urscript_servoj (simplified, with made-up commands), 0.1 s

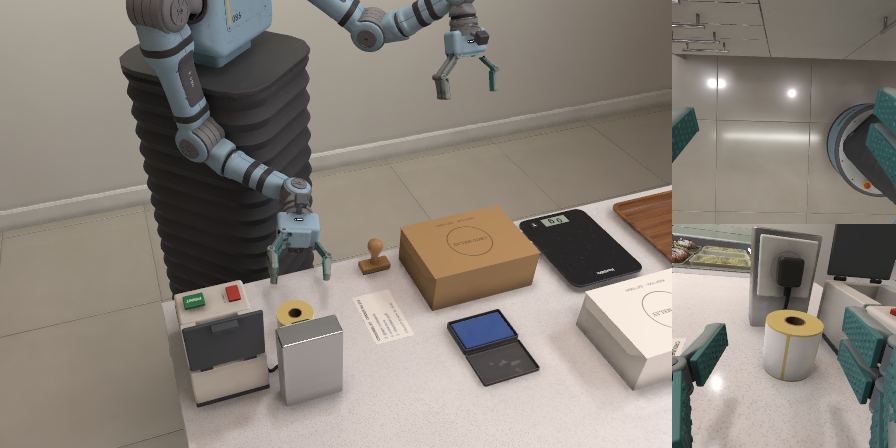R joints 0 -6 75 -102 -61 -81, 408 -367 963, 52 -86 -4, -85 -52 12, 85. L joints 46 13 80 30 -108 143, 541 224 1085, 29 -30 -91, -68 -73 2, 120. Torso joints 485. Camera 851 -1136 1780, -34 71 -62, 90 44 0
right: servoj([-0.0049, -0.1116, 1.3092, -1.7857, -1.0647, -1.4143])
right: rq_move(75)
left: servoj([0.8022, 0.2232, 1.3973, 0.5250, -1.8892, 2.5007])
left: rq_move(0)
set_torso([0.485])

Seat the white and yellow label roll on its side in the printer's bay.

right: servoj([0.0530, -0.1282, 1.2514, -1.7093, -1.1554, -1.3504])
left: servoj([0.8027, 0.2227, 1.3963, 0.5247, -1.8891, 2.5005])
